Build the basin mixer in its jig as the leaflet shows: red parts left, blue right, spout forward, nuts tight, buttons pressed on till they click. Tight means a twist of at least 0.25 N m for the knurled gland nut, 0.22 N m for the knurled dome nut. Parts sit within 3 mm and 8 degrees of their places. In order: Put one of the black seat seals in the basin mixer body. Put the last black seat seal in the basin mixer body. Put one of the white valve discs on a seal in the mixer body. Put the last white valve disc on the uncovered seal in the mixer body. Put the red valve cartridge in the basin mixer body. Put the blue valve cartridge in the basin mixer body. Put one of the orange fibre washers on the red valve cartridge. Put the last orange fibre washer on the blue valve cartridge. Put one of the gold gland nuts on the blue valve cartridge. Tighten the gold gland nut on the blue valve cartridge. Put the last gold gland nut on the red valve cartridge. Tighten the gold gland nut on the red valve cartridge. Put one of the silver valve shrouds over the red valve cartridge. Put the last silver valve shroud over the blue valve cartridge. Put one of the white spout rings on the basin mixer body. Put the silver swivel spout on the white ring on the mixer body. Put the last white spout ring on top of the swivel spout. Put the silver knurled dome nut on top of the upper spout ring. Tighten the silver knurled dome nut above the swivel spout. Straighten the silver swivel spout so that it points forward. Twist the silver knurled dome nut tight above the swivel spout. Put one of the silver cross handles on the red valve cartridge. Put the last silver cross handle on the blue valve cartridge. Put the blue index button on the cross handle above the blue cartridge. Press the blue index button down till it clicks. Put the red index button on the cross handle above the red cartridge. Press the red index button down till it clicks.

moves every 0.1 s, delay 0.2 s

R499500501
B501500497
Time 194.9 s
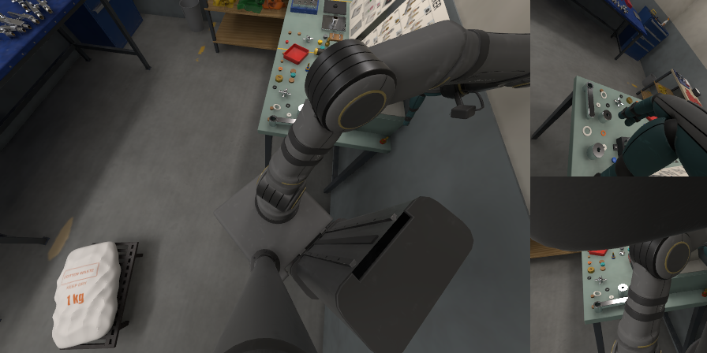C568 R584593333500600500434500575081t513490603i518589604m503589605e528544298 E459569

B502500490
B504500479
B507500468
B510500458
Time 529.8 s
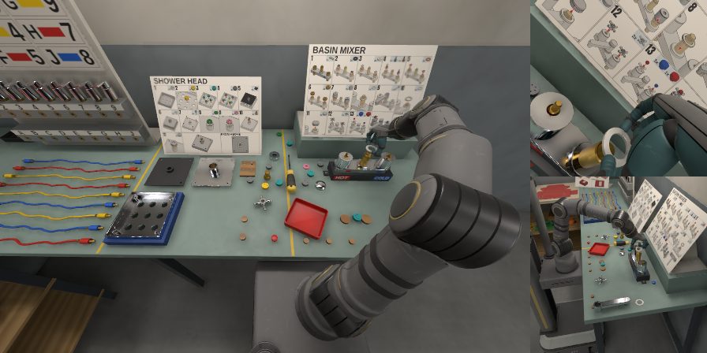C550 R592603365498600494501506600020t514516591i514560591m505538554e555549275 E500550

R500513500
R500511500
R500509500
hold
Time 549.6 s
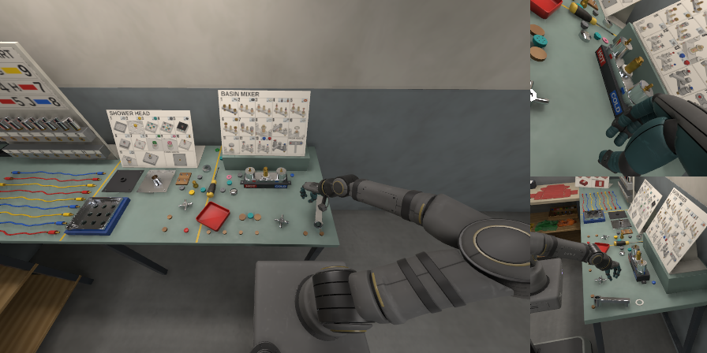C550 R544654351501600500444501583015t513526604i520554606m505553605e583561271 E500550

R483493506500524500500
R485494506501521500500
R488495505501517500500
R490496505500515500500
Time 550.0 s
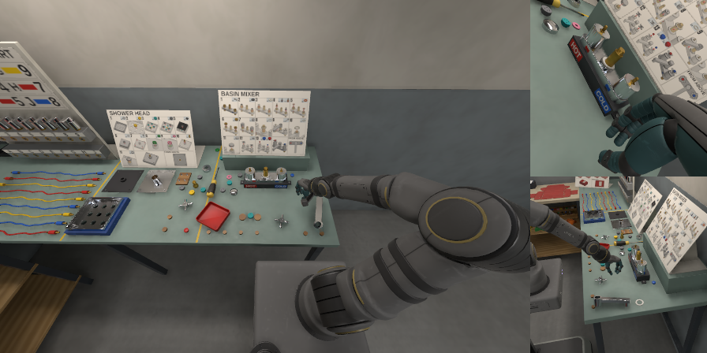C550 R538652353502600499470501595015t513526604i520554606m505553605e559550274 E500550

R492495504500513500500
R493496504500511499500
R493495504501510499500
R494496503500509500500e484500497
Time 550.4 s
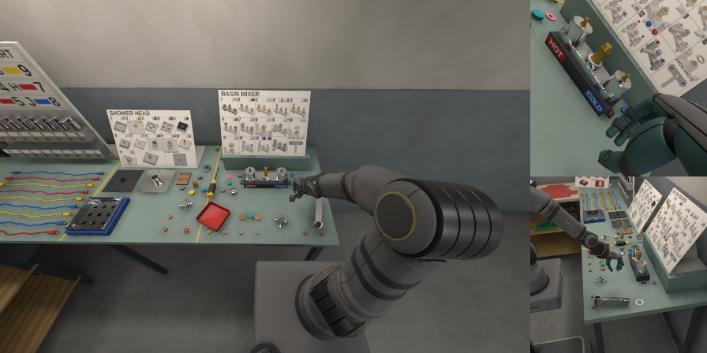C550 R535651354501600499487501599015t513526604i520554606m505553605e546547274 E500550

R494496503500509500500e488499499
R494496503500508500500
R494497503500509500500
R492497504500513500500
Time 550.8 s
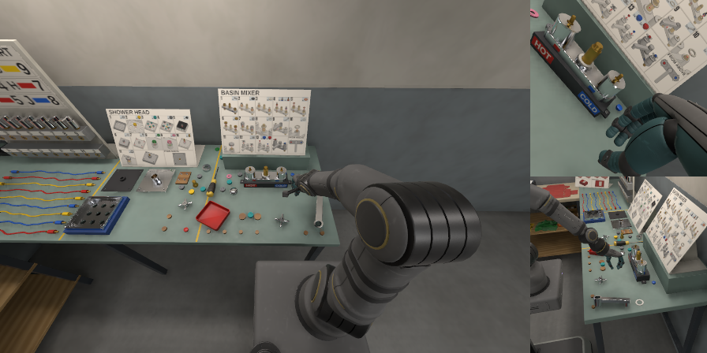C550 R532649355501600499497501600015t513526604i520554606m505553605e541547274 E500550

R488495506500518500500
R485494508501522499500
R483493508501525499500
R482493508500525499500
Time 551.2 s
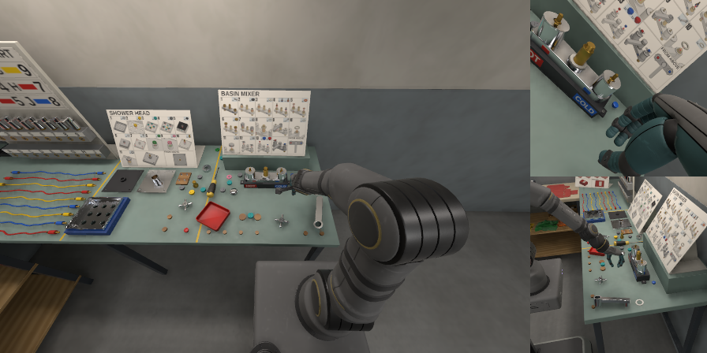C550 R529648356501600499513501599015t513526604i520554606m505553605e540547275 E500550

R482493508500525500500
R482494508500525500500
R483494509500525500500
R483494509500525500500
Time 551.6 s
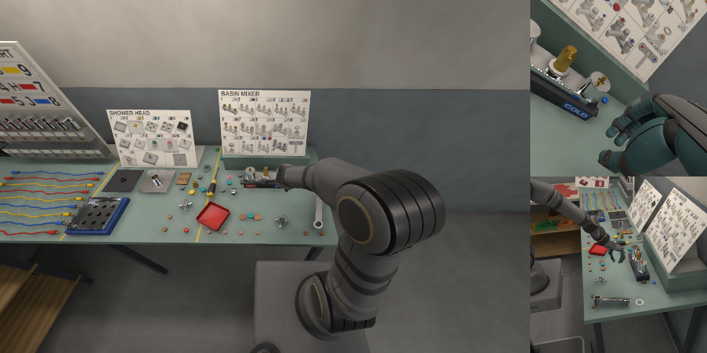C550 R523646359502600499541500591015t513526604i520554606m505553605e537549279 E500550

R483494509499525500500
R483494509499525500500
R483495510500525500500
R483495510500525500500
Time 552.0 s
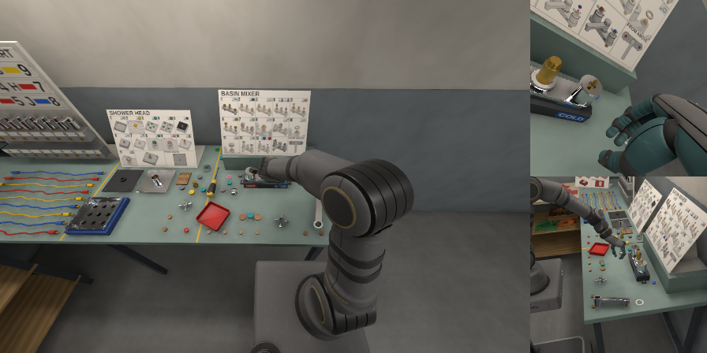C550 R517644362501600498565501576015t513526604i520554606m505553605e533552287 E500550

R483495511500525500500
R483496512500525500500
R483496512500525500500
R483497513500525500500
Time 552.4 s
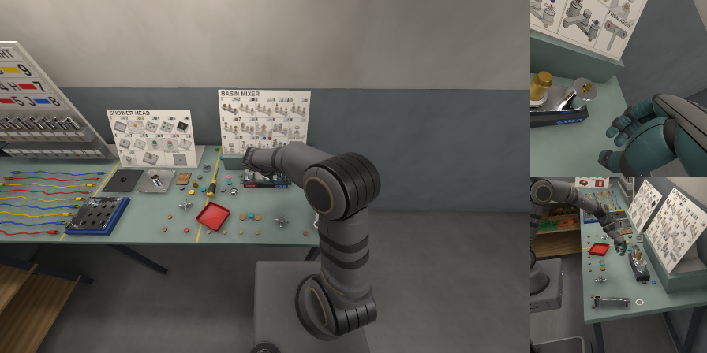C550 R512642365501600498584501554015t513526604i520554606m505553605e529557295 E500550

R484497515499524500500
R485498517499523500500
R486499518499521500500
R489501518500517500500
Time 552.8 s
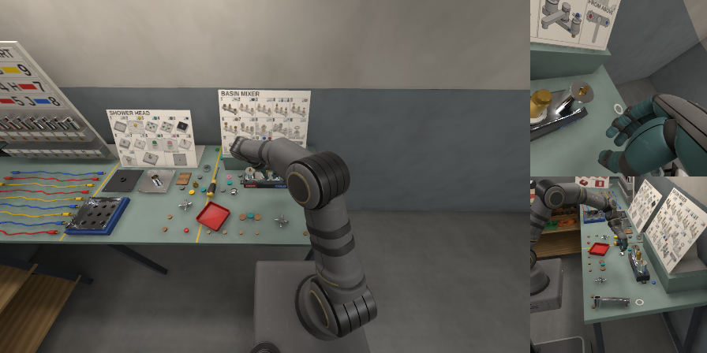C550 R506641370500600497596501528015t513526604i520554606m505553605e523565303 E500550

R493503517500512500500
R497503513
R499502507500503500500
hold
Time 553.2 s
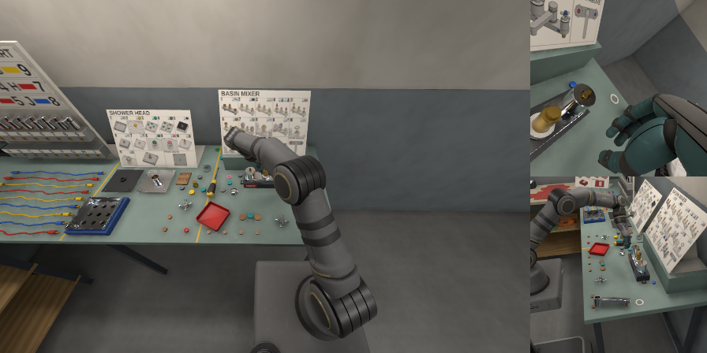C550 R502641376500600496600501508015t513526604i520554606m505553605e518574310 E500550

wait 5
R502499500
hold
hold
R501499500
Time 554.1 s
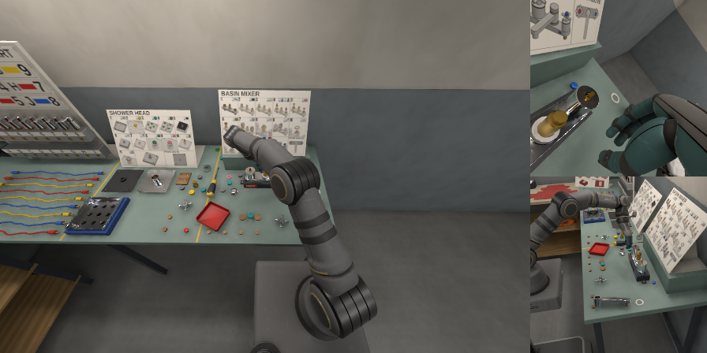C550 R502642377500600496600501507015t513526604i520554606m505553605e518575310 E500550

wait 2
R503497498501496500500t500494500i500505499m500505500
R507496495501492500500t500489500i500511499m500511500
R512496492500485500500t500487500i500512500m500512500
R515498489500480500500
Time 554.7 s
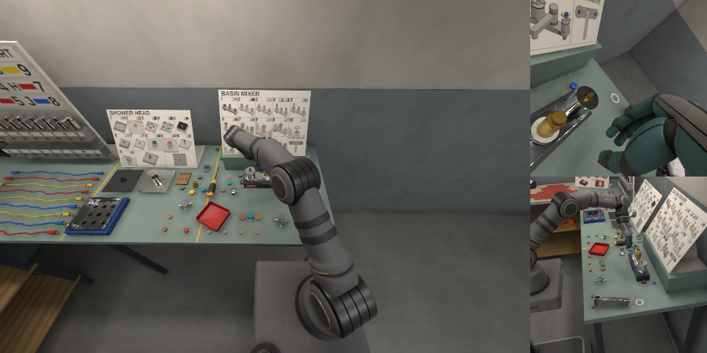C550 R502641376500600497600500509020t513523604i520556605m505556605e519573309 E500550

R517500487500477500500
R518501486500476500500
R519502486500475500500
R519503486500475500500
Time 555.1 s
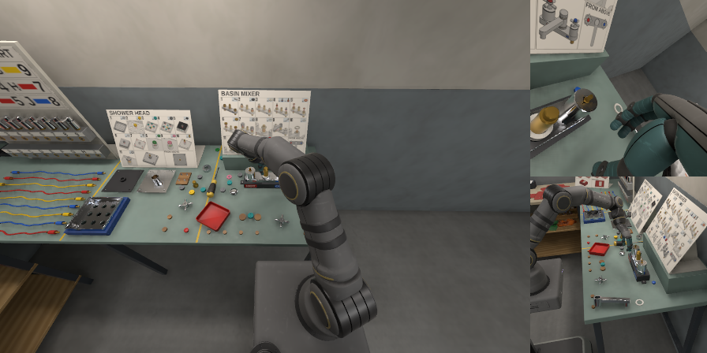C550 R507641373501600497595500531041t513512604i520566605m505566605e524563302 E500550

R520504486500475500500
R519504486500475500500
R519504487500475500500
R519504487500476501500
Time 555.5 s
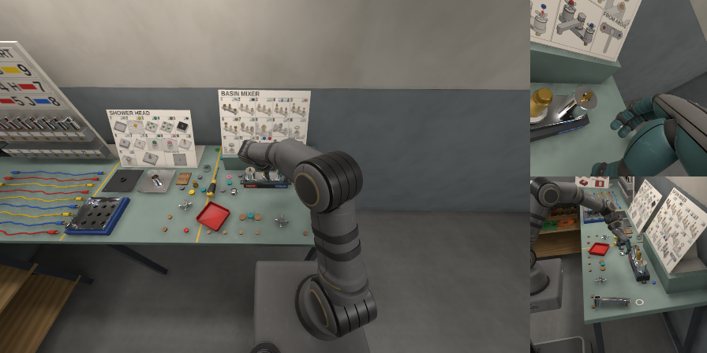C550 R513642368501600498582500557042t513512604i520566605m505566605e530556293 E500550

R519505487500476501500
R519505487500476501500
R519505487500475500500
R519505487500475500500
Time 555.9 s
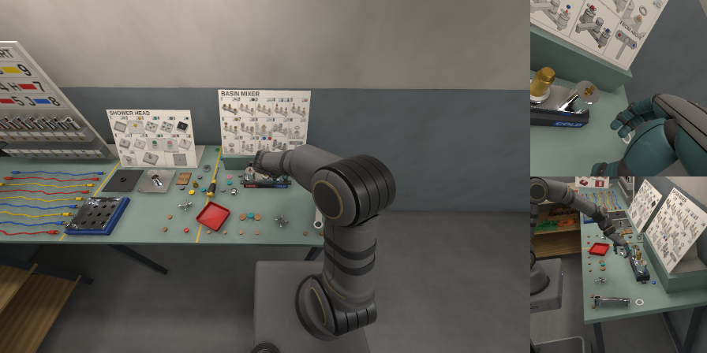C550 R519644364501600498563500578042t513512604i520566605m505566605e534551285 E500550

R519506487500475500500
R518506487500475500500
R519506488500475501500
R518506488500475501500
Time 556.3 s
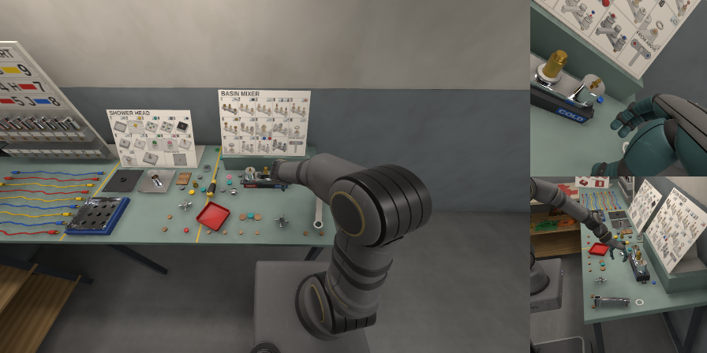C550 R525646360502600499538500593042t513512604i520566605m505566605e538548277 E500550

R518506488500476501500
R517506488499477500500
R514505491499481500500
R511504495500486500500
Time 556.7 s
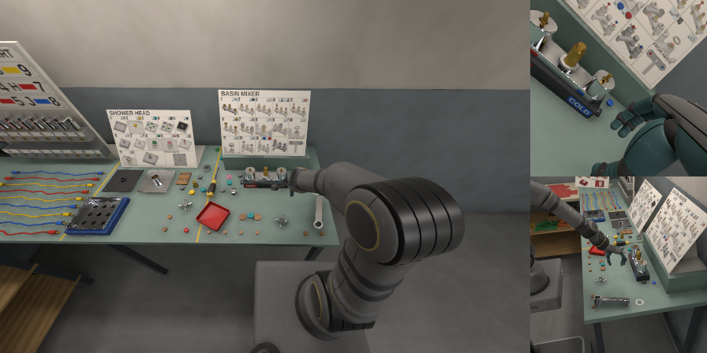C550 R531648356502600499510500600042t513512604i520566605m505566605e540547273 E500550

R508503497500491500500e507500500
R506503497500493500500e510501499
R506502497500493500500
R506500497500493500500e514502497
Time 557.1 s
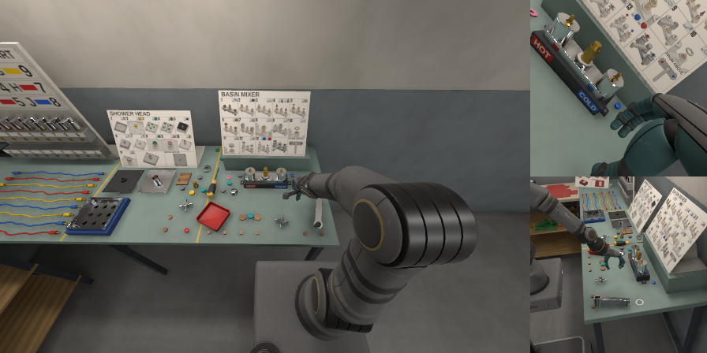C550 R534650353502600499494501600042t513512604i520566605m505566605e542547273 E500550

R506500497500493500500e517502497
R507502497500491501500e523505496
R510503495500485501500
R515504492500480501500
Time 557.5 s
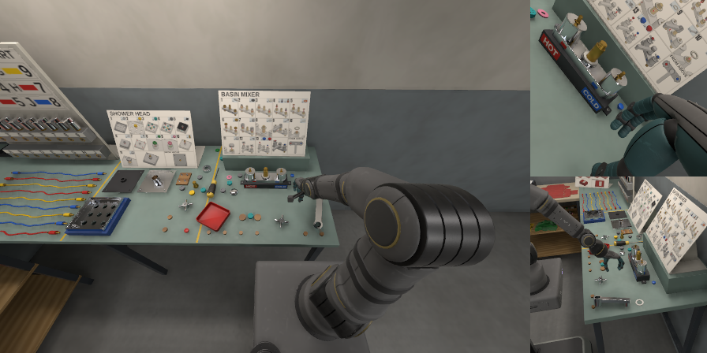C550 R536650352502600499487501599042t513512604i520566605m505566605e547547272 E500550

R519505491501476501500
R519505490501475500500
R519506490501475500500
R519507490500475500500
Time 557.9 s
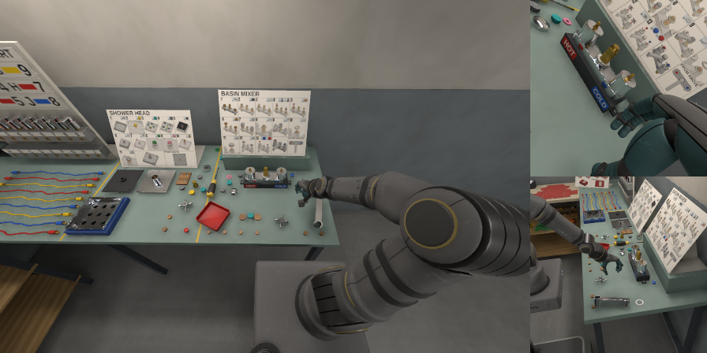C550 R541652349501600500462500592042t513512604i520566605m505566605e566551270 E500550

R519508490499475500500
R519508490499475500500
R518508491499475500500
R519509491500475500500
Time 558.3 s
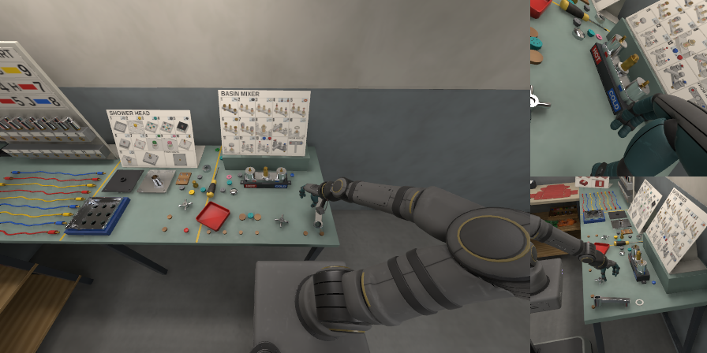C550 R546654346501600501440500580042t513512604i520566605m505566605e582560267 E500550

R519509492500475501500
R518509492500475501500
R518509493499475500500
R518509494499475500500
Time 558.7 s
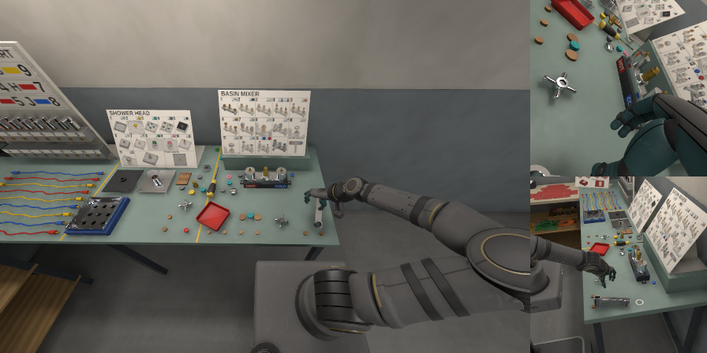C550 R553657343500600501417500556042t513512604i520566605m505566605e593571265 E500550

R518510496499475500500
R518511498499476500500
R516511500499478500500
R514511504499481500500
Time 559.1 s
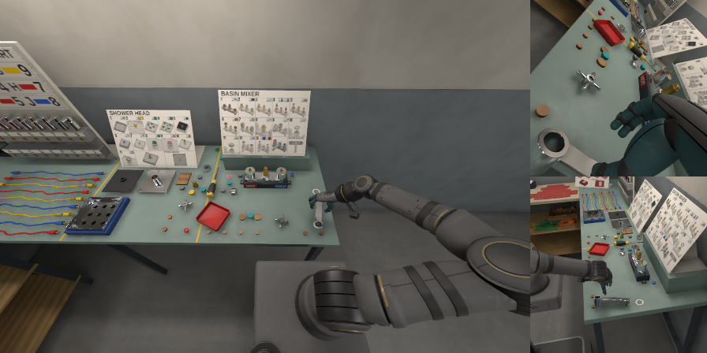C550 R559660341500600501406500533042t513512604i520566605m505566605e598579267 E500550

R510510508500486500500
R507509510500490499500
hold
hold
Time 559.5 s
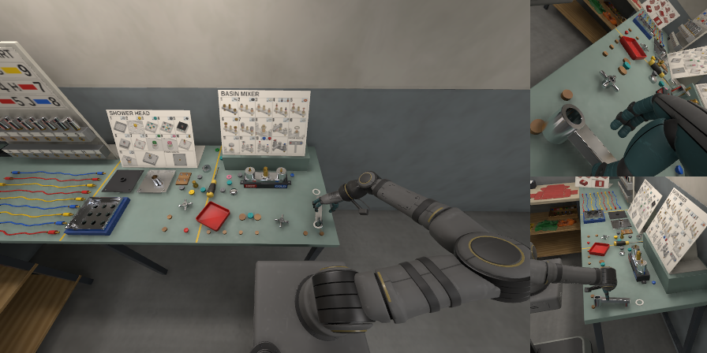C550 R563663342499600500401499513042t513512604i520566605m505566605e600585272 E500550

hold
hold
hold
hold
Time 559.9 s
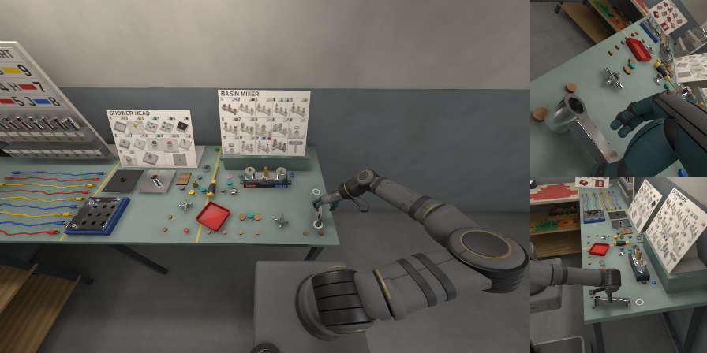C550 R564664344500600500400500510042t513512604i520566605m505566605e600586274 E500550

hold
R499500500
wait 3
R497501502499501498500
R494501503499502496500
R492501503499502493500
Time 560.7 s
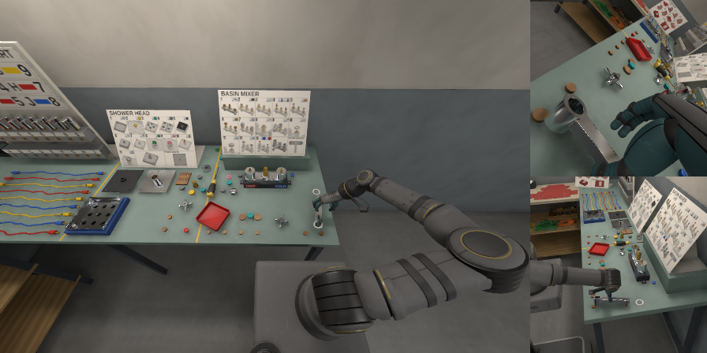C550 R563664344501600500400501510042t513512604i520566605m505566605e600585274 E500550

R493501502499502492500
R494501502498503492500
R495501502498503492500
R495501502498503491500
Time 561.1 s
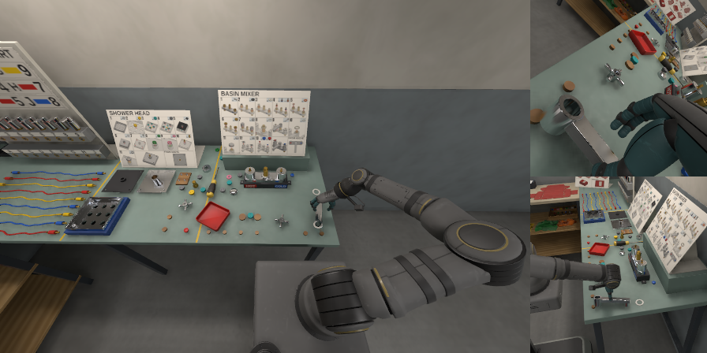C550 R561665344509600498401509512042t513512604i520566605m505566605e598581277 E500550

R496501502498503491500
R496501501498503491500
R496501501498502491500
R496501501497502491500
